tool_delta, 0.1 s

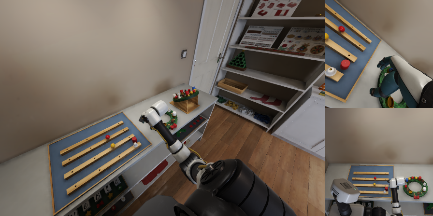R -90 549 503, 0 100 0, -67 0 74, 67, tips 15 5 124, 24 88 125, 7 88 125, -10 40 66, -21 39 59. Base. Camera 1473, 1 62 78, 100 -2 0

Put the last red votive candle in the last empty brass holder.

R557502501500500481501t500499500i500500500m500500500r500500500l500500500 B500500500
